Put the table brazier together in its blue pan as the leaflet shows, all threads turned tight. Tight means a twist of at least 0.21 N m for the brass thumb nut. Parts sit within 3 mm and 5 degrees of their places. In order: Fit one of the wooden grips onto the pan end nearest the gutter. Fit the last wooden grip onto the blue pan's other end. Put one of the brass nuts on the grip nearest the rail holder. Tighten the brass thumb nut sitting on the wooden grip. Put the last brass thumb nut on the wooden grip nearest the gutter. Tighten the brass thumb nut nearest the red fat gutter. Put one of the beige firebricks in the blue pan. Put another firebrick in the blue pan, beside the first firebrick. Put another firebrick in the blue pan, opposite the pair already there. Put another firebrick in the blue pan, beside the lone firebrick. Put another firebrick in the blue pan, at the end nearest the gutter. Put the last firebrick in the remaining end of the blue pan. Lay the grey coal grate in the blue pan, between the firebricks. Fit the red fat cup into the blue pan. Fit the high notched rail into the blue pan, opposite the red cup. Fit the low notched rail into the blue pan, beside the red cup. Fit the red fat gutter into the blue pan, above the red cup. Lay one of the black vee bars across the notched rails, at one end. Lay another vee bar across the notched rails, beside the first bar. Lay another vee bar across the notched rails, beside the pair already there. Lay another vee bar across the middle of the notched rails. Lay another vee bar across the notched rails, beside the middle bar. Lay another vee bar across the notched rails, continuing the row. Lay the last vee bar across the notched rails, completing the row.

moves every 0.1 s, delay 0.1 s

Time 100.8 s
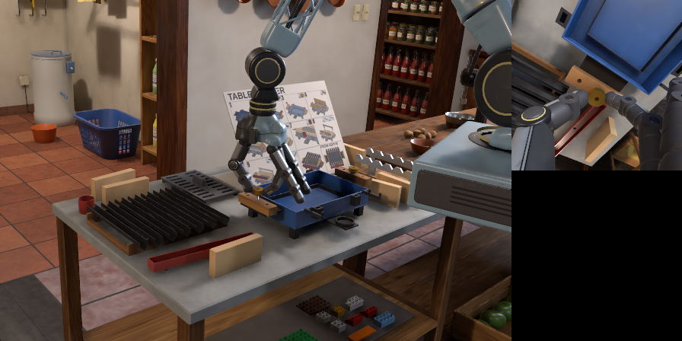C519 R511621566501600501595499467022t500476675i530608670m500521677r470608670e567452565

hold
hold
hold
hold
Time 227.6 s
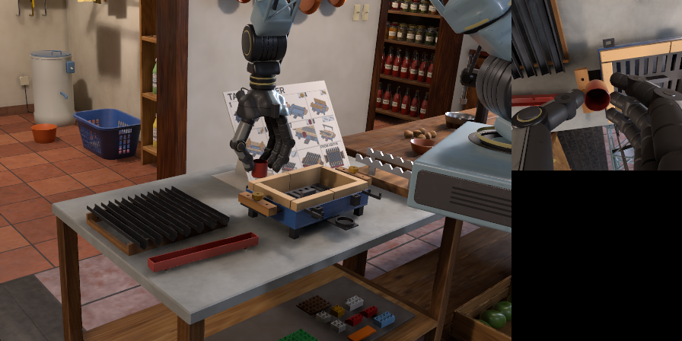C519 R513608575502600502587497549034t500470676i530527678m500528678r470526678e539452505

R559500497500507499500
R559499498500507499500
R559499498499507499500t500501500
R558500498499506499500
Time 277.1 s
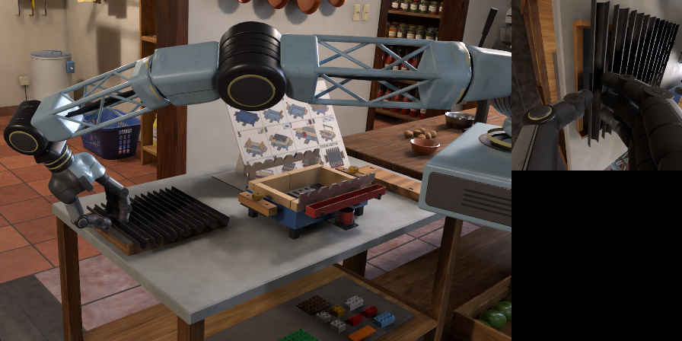C519 R427636548543582538562443554009t500483676i530515678m500515678r470515678e502541494

hold
hold
R501501501r500501500
Rt500503500i500497500m500496500r500496500
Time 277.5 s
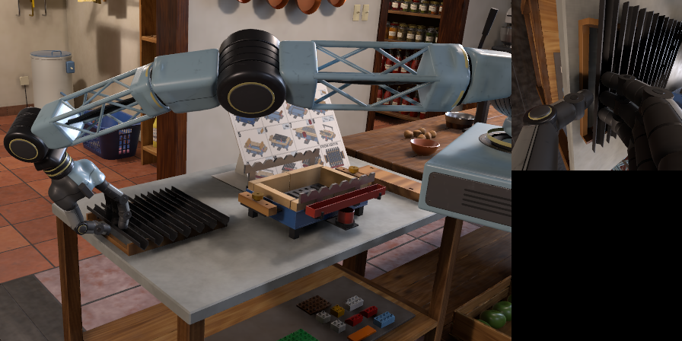C519 R426640547543582538562443554008t500483676i530515678m500514678r470514678e502544495

Rt500504500i500496500m500495500r500495500
Rt500504500i500496500m500495500
Rt500504500i500496500m500500499r500501500
Rt500501500i500500499m500499500r500499500
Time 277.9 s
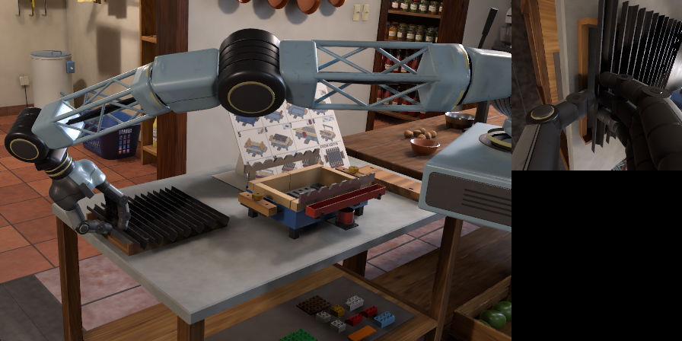C519 R427640547543582538562443554002t500487676i530512678m500511678r470511678e502543495

Rt500508497i500496499m500495498r500495498
Rt500515492i500492496m500489496r500490496
Rt500521489i500488495m500486494r500487494
Rt500519490m500488495r500488495
Rm500488495
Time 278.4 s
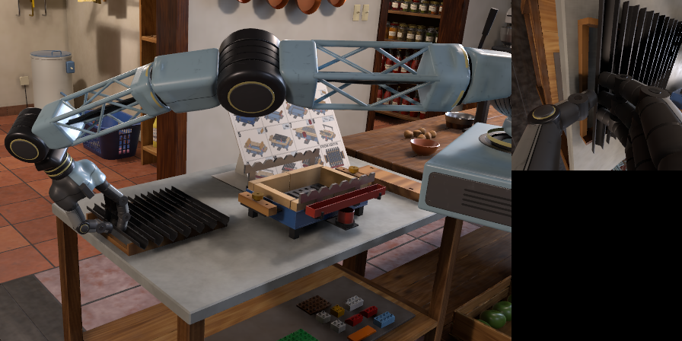C519 R427640547543582538562443554000t500489674i530510677m500509678r470509677e502543495

Rt500518491
hold
hold
R500494500
R500487500
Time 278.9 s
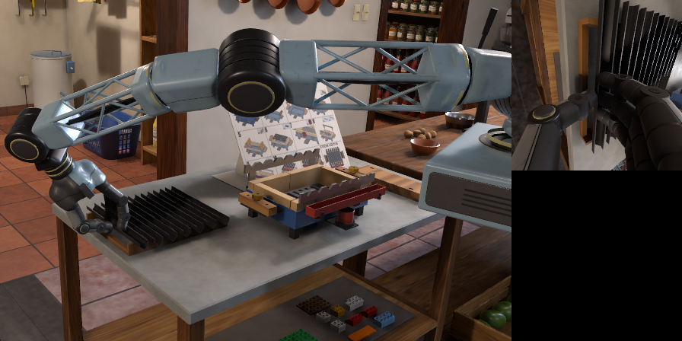C519 R427640547543582538562443554000t500489674i530510677m500509678r470509677e502543495

R500480500
R501476501
R504467503499500501500
R509459505
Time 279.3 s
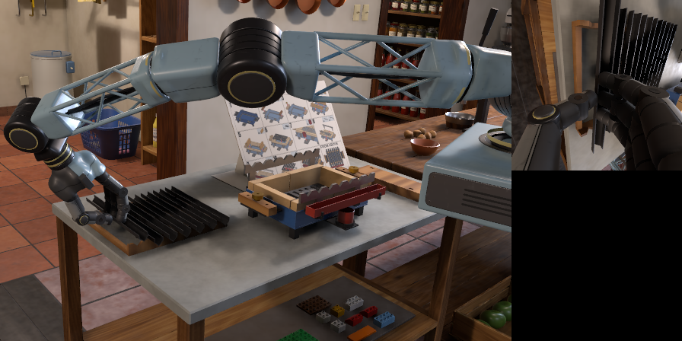C519 R427633547543582538562443554000t500489674i530510677m500509678r470509677e503538493

R518454508499500501500
R526457512499500501500
R535462517499500502500
R542468521499500502500
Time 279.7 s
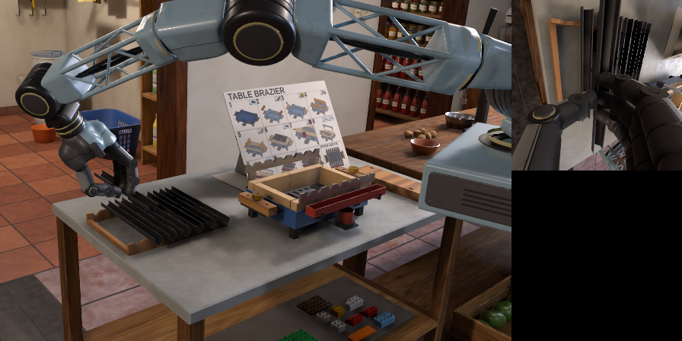C519 R433617551541584536563445555000t500489674i530510677m500509678r470509677e506517487

R548476524499500502500
R551483525
R553489526500500501500
R553494526500500501500
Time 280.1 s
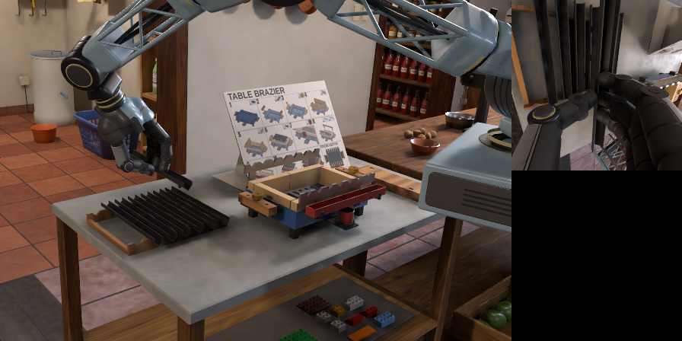C519 R452607559538586535565448556000t500489674i530510677m500509678r470509677e514494483

R554497527499500501500
R553498527499500502500
R553498527
R553498526499500501500
